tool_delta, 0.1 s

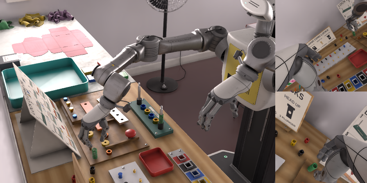R -157 799 932, 1 100 0, -90 1 -44, 34, tips 14 26 134, 26 76 136, 7 76 135, -11 44 71. L 248 586 793, 0 100 0, 90 0 44, 104, tips 9 10 133, 25 -112 135, 7 -113 135, -11 -113 131. Base. Camera 882, 0 53 85, 100 0 0

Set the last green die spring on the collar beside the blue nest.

R501510516498500500501t500500500m500500500r500500500 L500500500 B500500500
